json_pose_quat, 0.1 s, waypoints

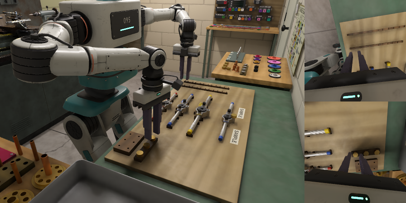R 378 -232 54, 0 0 -100, -24 -97 0, 33. L 315 277 77, 0 0 -100, 100 2 0, 21. Base. Camera 656 -789 483, -40 80 -45, 89 45 0
{"right": {"position": [0.378, -0.232, 0.054], "rotation": [0.002, 0.993, -0.122, -0.001], "gripper": 0.033}, "left": {"position": [0.315, 0.277, 0.077], "rotation": [0.000, -0.700, -0.714, 0.000], "gripper": 0.021}, "base": [0.000, 0.000, 0.000]}

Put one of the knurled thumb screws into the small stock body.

{"right": {"position": [0.378, -0.233, 0.046], "rotation": [0.003, 0.992, -0.124, 0.000]}, "left": {"rotation": [-0.001, -0.699, -0.715, -0.001]}}
